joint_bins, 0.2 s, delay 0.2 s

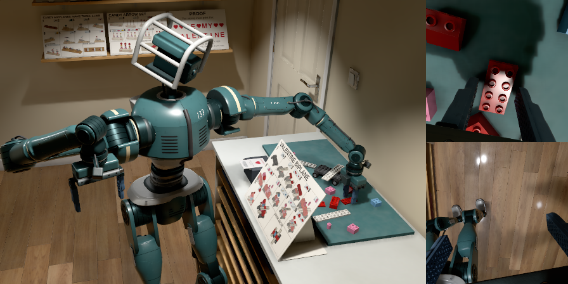R joints 131 80 -99 114 -69 116 -141, 331 -380 417, 0 0 -100, -2 -100 0, 110. L joints 71 82 -114 56 115 -53 46, 304 683 34, 1 0 -100, 98 -18 1, 44. Torso joints 467. Base. Camera 1366 -686 1136, -75 48 -46, 53 85 1

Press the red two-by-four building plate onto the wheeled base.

128 128 128 128 128 128 128 255 128 128 128 128 128 128 129 34 128 128 128 128
